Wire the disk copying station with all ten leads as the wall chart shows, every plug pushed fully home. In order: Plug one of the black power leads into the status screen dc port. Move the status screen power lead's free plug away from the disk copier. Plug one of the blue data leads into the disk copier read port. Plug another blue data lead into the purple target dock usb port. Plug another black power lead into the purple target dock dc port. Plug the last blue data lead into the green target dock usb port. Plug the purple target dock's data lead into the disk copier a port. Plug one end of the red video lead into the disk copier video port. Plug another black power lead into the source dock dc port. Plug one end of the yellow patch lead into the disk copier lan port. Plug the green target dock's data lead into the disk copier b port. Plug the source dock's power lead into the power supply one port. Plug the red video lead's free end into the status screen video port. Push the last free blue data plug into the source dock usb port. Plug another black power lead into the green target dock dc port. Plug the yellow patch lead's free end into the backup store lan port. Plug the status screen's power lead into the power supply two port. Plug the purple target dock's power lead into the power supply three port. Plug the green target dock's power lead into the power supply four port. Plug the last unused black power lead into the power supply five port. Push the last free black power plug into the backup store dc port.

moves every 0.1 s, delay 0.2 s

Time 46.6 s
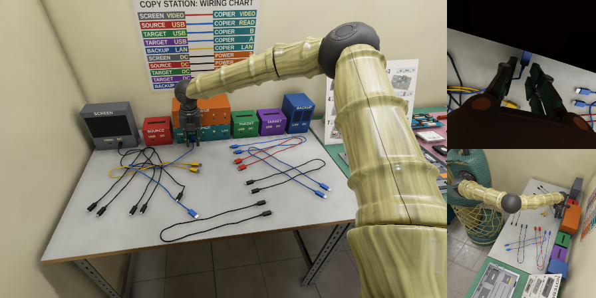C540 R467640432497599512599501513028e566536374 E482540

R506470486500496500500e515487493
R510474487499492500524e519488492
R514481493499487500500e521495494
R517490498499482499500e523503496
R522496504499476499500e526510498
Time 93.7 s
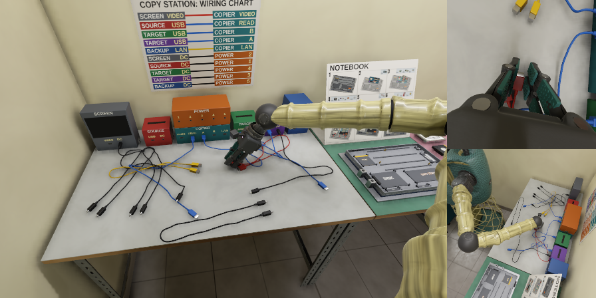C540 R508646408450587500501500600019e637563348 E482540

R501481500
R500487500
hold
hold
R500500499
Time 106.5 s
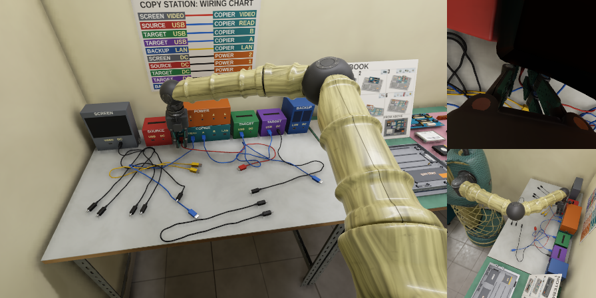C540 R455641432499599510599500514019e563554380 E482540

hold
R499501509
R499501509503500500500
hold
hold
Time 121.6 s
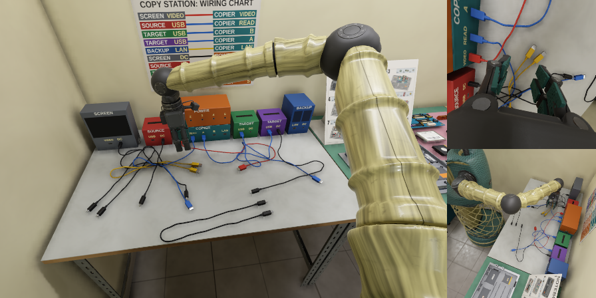C540 R463625410510599501510500401052e568536374 E482540

R505500498
hold
hold
hold
hold
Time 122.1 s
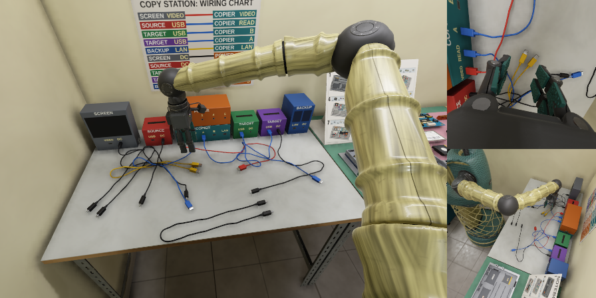C540 R467625407510599500499500400052e573535373 E482540

hold
Re493486496
Re487471491
Re483466489
Re482467488
Re480467487
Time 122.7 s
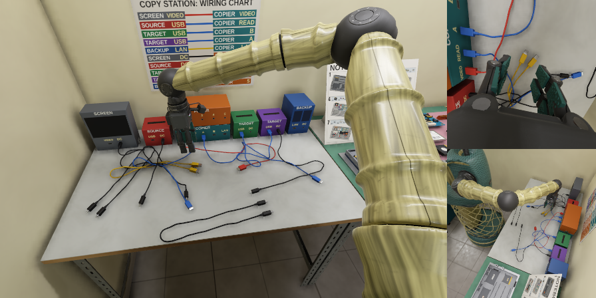C540 R467625407510599500500500400052e570529371 E482540

Re479468485
Re477469485
Re476471484
Re475472484
Re474474483
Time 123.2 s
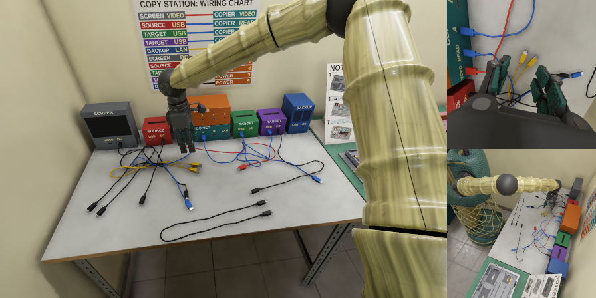C540 R467625407510599500500500400052e559512364 E482540

R500499500e474477484
Re483486490
R500499500
hold
hold
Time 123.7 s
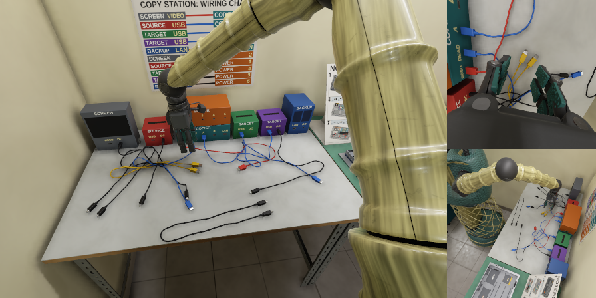C540 R467625408510599500500500400052e547500356 E482540

hold
R502504499500501498469
R507510498499503495500
R515519497499506490500
R521526497499507486500e472506502
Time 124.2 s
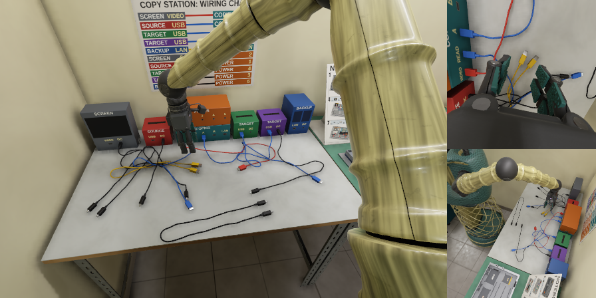C540 R468626407512599500499500400047e546499356 E482540

R522530496499507485500e466508502
R520530496499507486500e457506497
R514527497499505490500e456504494
R507521498500502495500e463503493
R503515499500501498500e475502495
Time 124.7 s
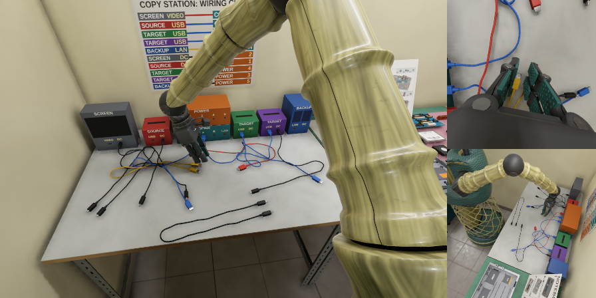C540 R478641405534594495486499401021e531502356 E482540

R501511500e483502497
R497506501501500501500e489500496
R493502501501500503500e493498496
R487501501501500506500
R482502502501500509500
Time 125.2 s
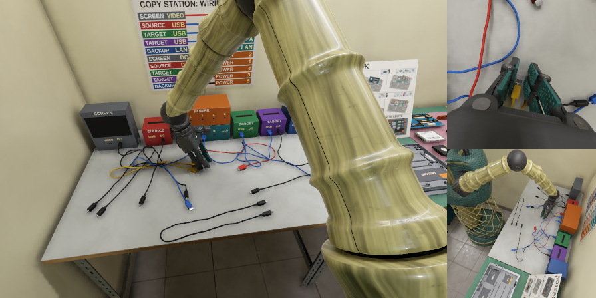C540 R479647405536593494485500401021e518504354 E482540

R480502503501500510500
R480502503502500510500
R480502503502500510500
R480502502502499510500
R485502502501500508500e512503505
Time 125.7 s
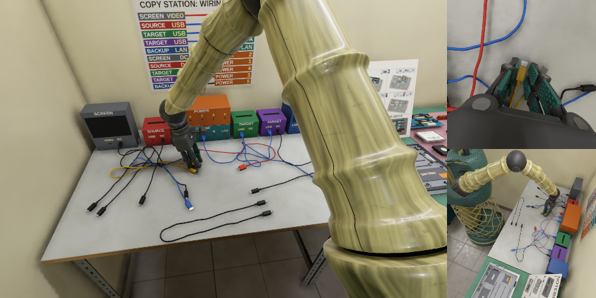C540 R469648407521598497485500401021e520504355 E482540

R491501501501500505500
R496501501500500503500
R498501500500500501500
hold
R500500500
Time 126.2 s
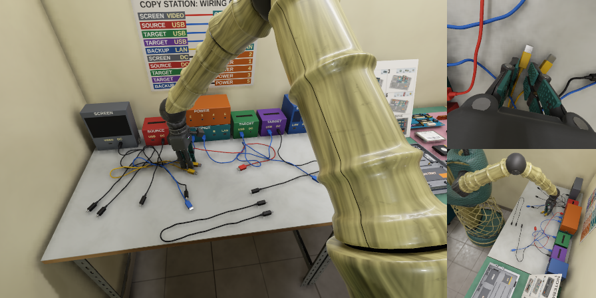C540 R464648408510599498485499401021e524505356 E482540

R500500500500500500490
hold
hold
hold
R500499500
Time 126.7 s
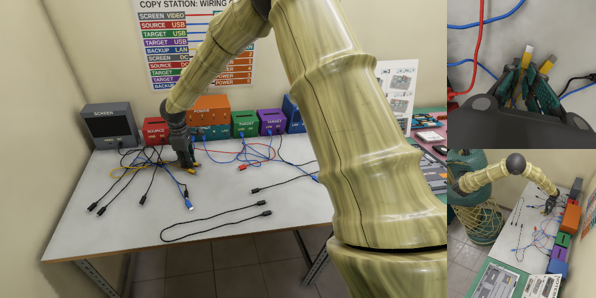C540 R464648407510599498485500401014e524505356 E482540

R500494500500500500496
R500487500500499500500
R502478501500497500500
R505472502500493500500e517487494
R510477504500487500500e522491498
R515487507499481500500e524496502
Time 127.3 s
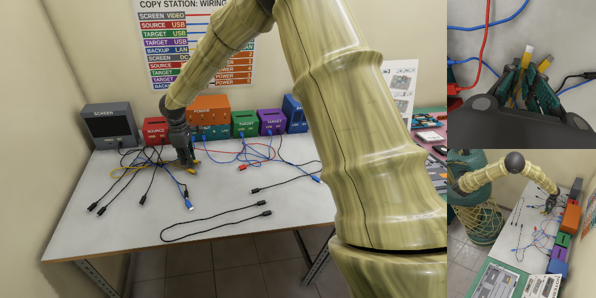C540 R464643408510599498487500401014e526502355 E482540

R519494509499475499500e527501505
R523498511500470499500e532504507
R528500513500464500500e539507508
R532500515500458500500e545509509
R534500516500455500500e550511508
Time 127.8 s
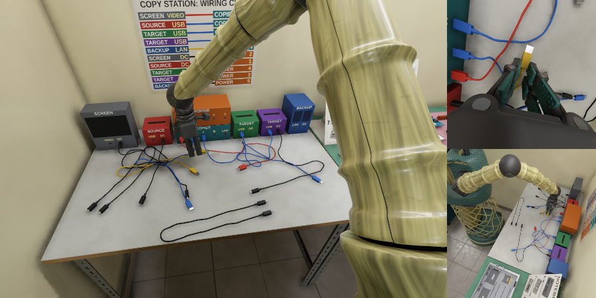C540 R473636412511599502526499403014e540500356 E482540

R535500517500454499500e553514507
R534500515500455499500e552516506
R532501514500457500500e549517504
R527504513500462500500e542518503
R523507511500468499500e535519503
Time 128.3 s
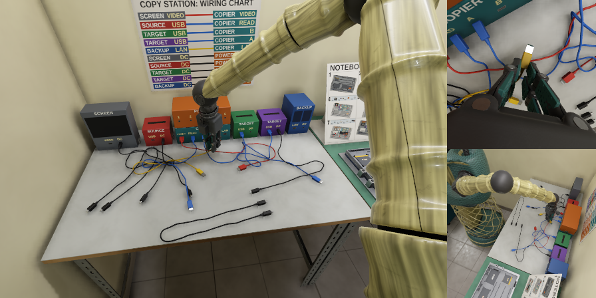C540 R491637420506599509588499452014e567507360 E482540

R519508509500475499500
R514508507500480500500
R509507504500486500500
R506505502501492500500
R503502501
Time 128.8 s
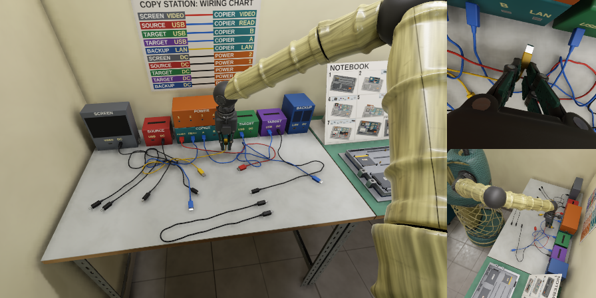C540 R502640426500599511600499506014e584516361 E482540

R500500500500499500500
hold
R500500500
hold
hold
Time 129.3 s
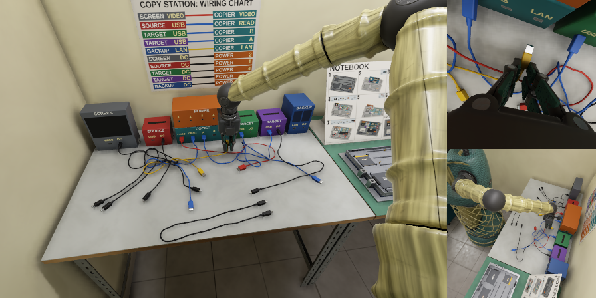C540 R504642427499599511599500513014e586517362 E482540

R499499500
hold
hold
R500500499
R500500500500500500490
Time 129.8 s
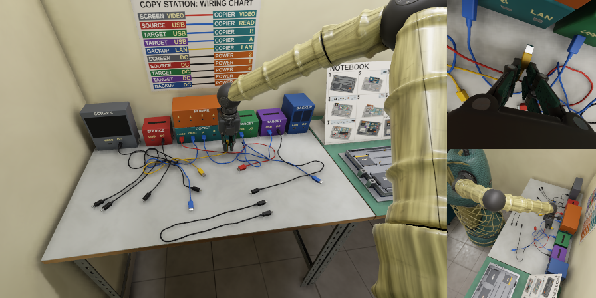C540 R504642427499599511599500513014e586517362 E482540

R500500503
R499499507500499499500
R498499513
R497500516e497508505
R498500516
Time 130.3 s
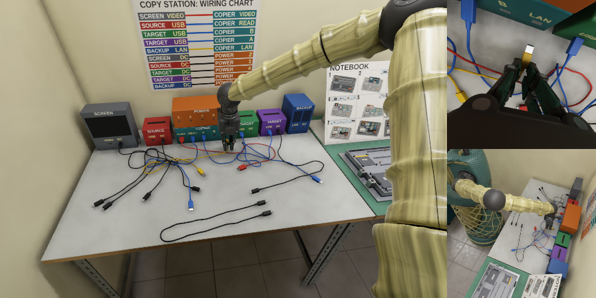C540 R504642428499599511599499514014e585518362 E482540

R499500513501499500500
R498499510
R498500508
R498500506501500500500
R499500504
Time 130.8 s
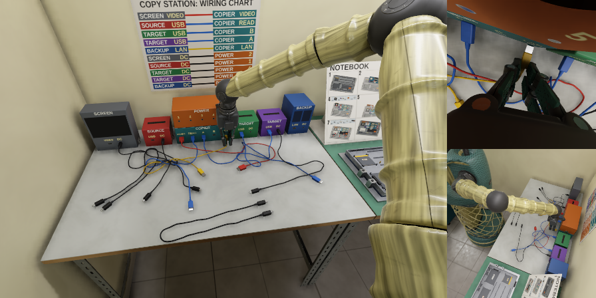C540 R503642436499599511599499515014e583521365 E482540

hold
R498500502
hold
hold
R499500503
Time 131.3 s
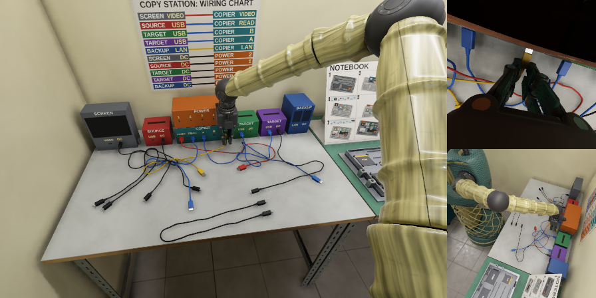C540 R502642438499599512599499514014e582521365 E482540

R498500505
R498500508
R497500510
R497500510502500500500
R498500509
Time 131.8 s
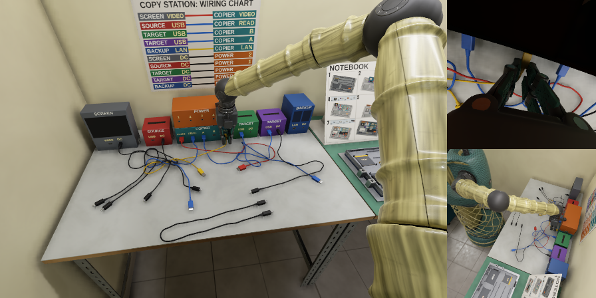C540 R502641438500599511599499514014e581522366 E482540

R498500508
hold
hold
R498500506
R498500503501500500500
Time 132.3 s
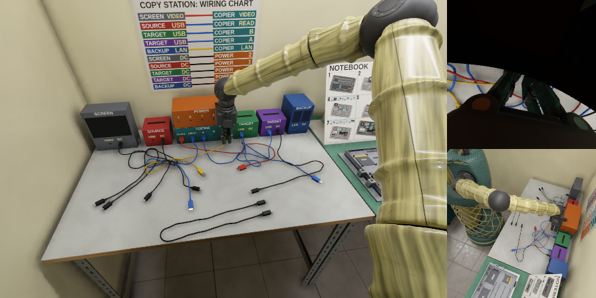C540 R502642440500599511599498514013e580522366 E482540

R499500501
R499500499500500500513
R500500499e503502500
Re503502500
hold
R499498499
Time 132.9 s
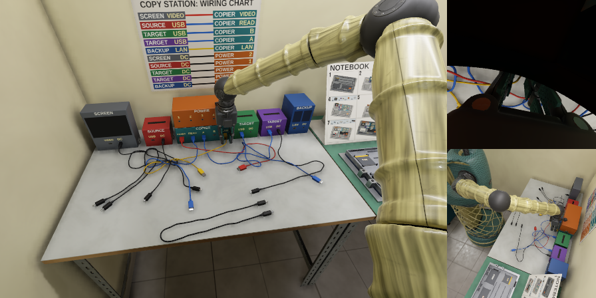C540 R502641439500599510599498514027e581522366 E482540

R499494498
R500488495
R502479491
R503472486500501500500e511484488
R507470482500505500500e515481485
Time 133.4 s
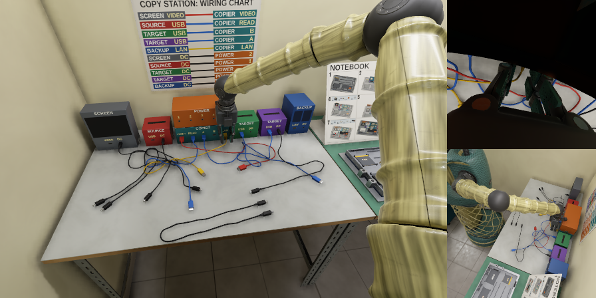C540 R502639438500599511599498514027e582521365 E482540

R512473480500509500525e516480484
R518481483500514500500e515482484
R522490484499520500500e513485485
R529497484499526500500e513485484
R535498482500531500500e515483482
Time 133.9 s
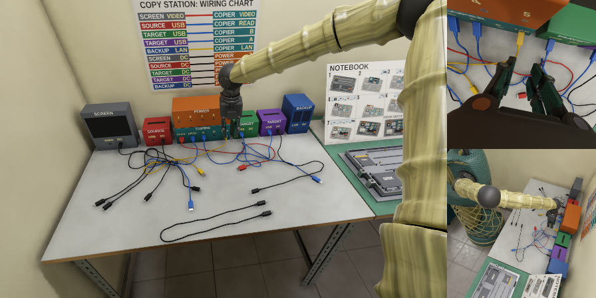C540 R507626429501599511600499501041e589511357 E482540

R542499479500536500500e517482480
R546499477500540500500e518481477
R549499476499543500500e517481475
R551499475499545500500e517480474
R552499474500546499500e516481473
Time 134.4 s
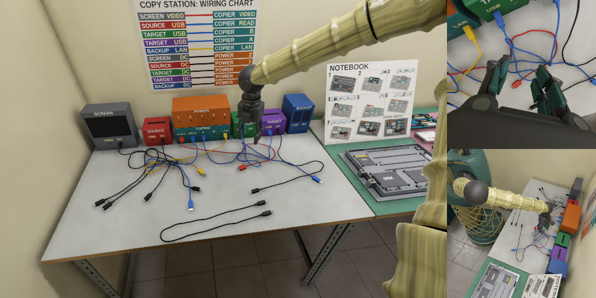C540 R527625419507599509583499444052e598502346 E482540

R552499474500546499500e515481473
R551499474500546499500e513482472
R551498474500546499500e512482472
R548499476500543499500e510484474
R545499478499539500500e505484477
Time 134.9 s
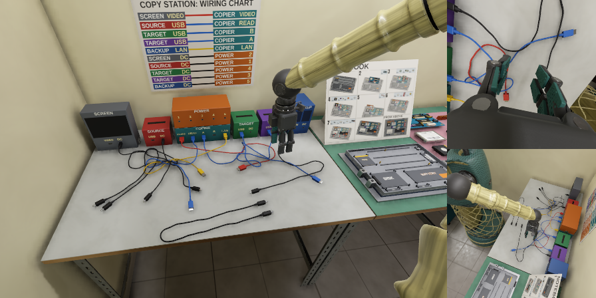C540 R555625406510599501513500401052e608492331 E482540

R539500481499534499500e489479481
R533499483500530499500e474475486
R525498487500524499500e470476491
R520498490500518499500e473482496
R514499494500512499500e479488499
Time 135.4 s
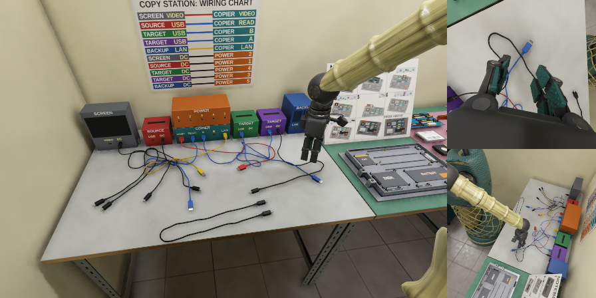C540 R578624394508600494446500416052e607481319 E482540

R508500496500507499500e485493500
R503499498e491497501
R501499499500501500500e497499501
Re499500501
R499500500
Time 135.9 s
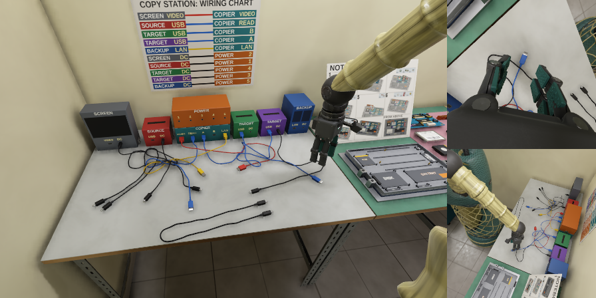C540 R585624391508599493430500429052e598476318 E482540

R498501500499500499470
R499504498498500498500
R501511497496501496500e476501516
R504522494492504492500e451504532
R504530493489505489500e433511545
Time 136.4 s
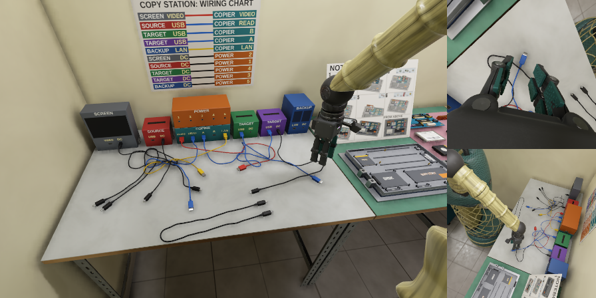C540 R585625391509599492430500429031e596476319 E482540

R503533493489505490500e430518547
R503531494491504492500e445523540
R502526496494502495500e470521528
R501520498497501497500e489515517
R499513499e497509510
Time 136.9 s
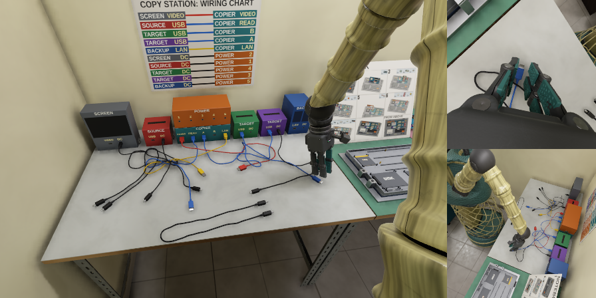C540 R587640388522594474424500435022e567483340 E482540

R498508501501500501500e500504504
R496504504504500503500e508499498
R494502506507500506500
R490502510511500509500
R489503513513500511500
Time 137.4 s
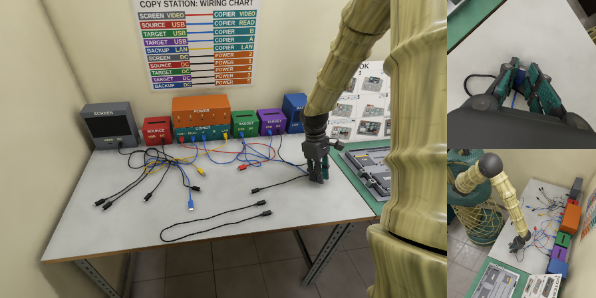C540 R586647388523593473424500435022e565488345 E482540

R490503511511500509500
R493502509507500506500
R495501505504500503500
R499500501
hold
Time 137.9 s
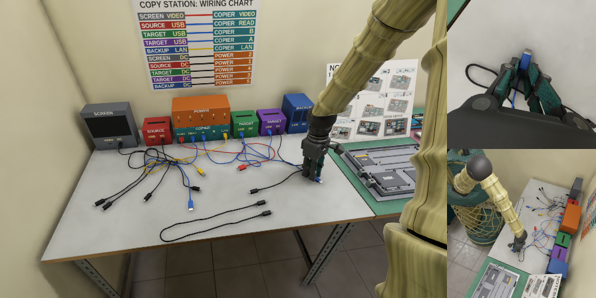C540 R581648393508599491424500435022e577485340 E482540

hold
R500500499500500500489
hold
hold
hold
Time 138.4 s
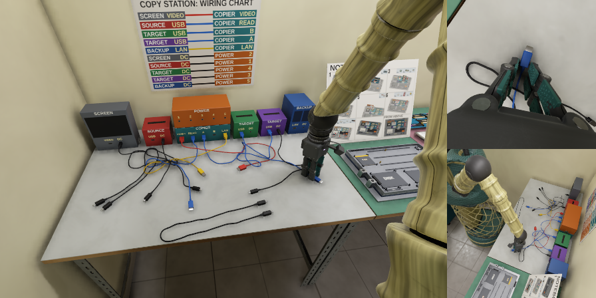C540 R581648394507599492424500436019e578485339 E482540

R500499500
R500494500
R499487500
R497475500500498500500e504486484
R495468501500496500500e505483479
R490469503500492500500e501485481
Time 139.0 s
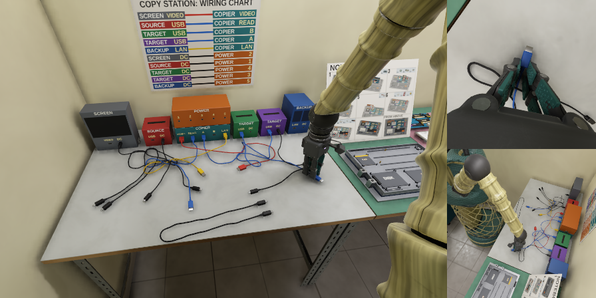C540 R581646394507599492424500436015e578484337 E482540

R484477505499487500500e498490488
R476487509499481500500e496496497
R470496511500475500500e495501503
R463500513500469500500e494504507
R457500515500465500500e495506509
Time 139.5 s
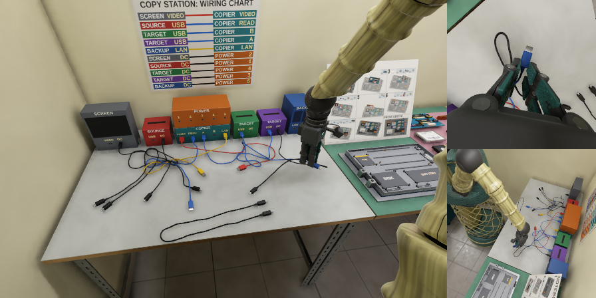C540 R575633396508599493438500422015e578477330 E482540

R451499517500460500500e495508511
R447500519500456501500e496510513
R445500520501455501500e498512515
R445500519501455501500e500515517
R445500519500454501500e501517518
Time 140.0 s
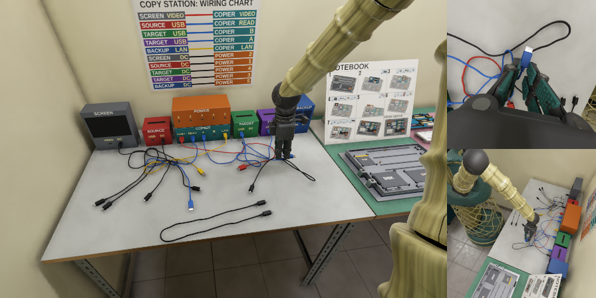C540 R551633404511599500502499400015e574481336 E482540

R445500519500454501500e501520520
R445500520501454501500e501522521
R445500519501455501500e501524522
R449501517500458501500e500525522
R454503516500462501500e498525521
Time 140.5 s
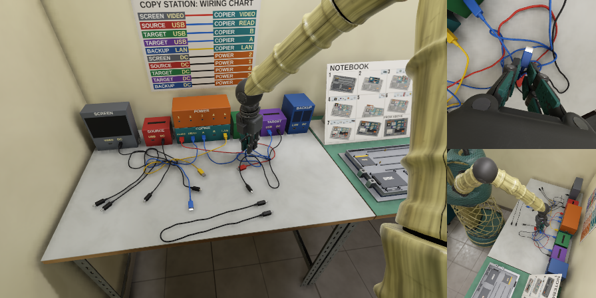C540 R521633415508599508577499436015e573490346 E482540

R461507514500468501500e496525520
R467512511500473501500e495524518
R474515509500479501500e494522516
R481515506501484501500e495518513
R489512504501490501500
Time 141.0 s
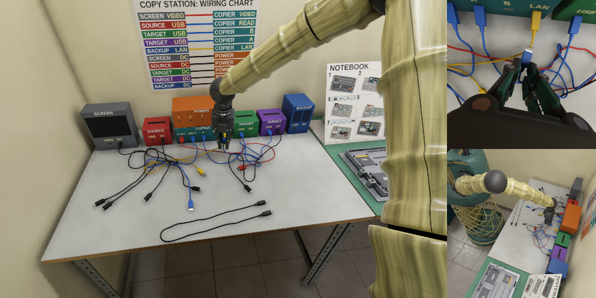C540 R498636423501599510600500497015e571503357 E482540

R494508502500495500500
R497504500500498500500
hold
hold
hold
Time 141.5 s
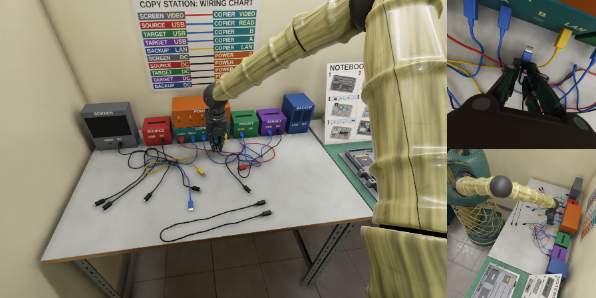C540 R492641425498599510599500514015e569509361 E482540

R500500504500500500490
R499500508
R498499514
R497499518
R497500517
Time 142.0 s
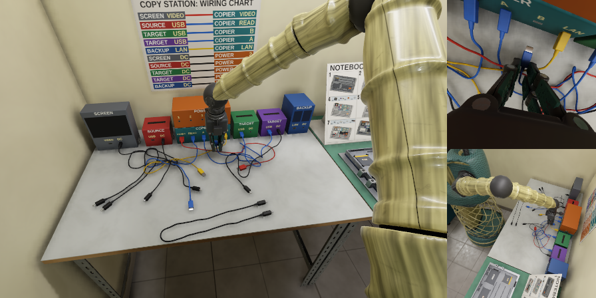C540 R492641426498599511599500514015e569510362 E482540

R498500514501500500500e498508505
R498499511
R499500509501500500500
R499500507
R499500505
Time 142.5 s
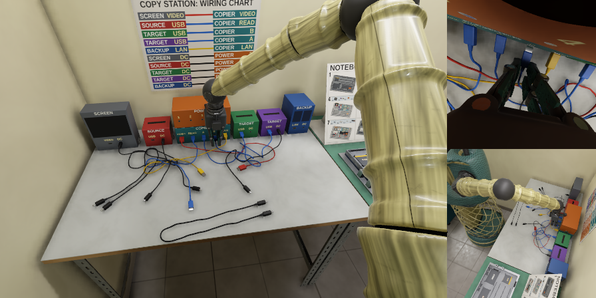C540 R491641435498599511599500514015e567514364 E482540

R499501505
hold
R498501504
hold
hold
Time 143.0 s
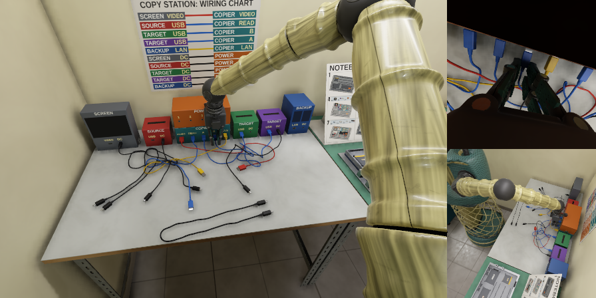C540 R490641436498599511599500514015e566515365 E482540

R499501505
R499501506
R498501508
R498501510502499501500
R498501511
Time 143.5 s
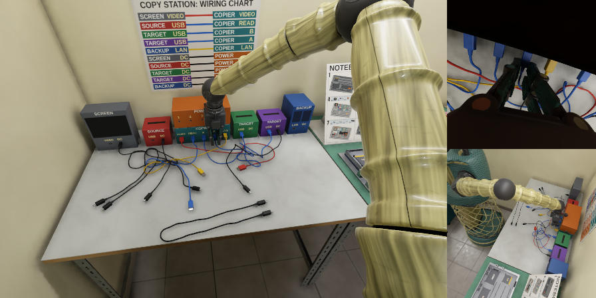C540 R490641436499599510599500514015e566515365 E482540

R498501511
hold
hold
hold
R499501508
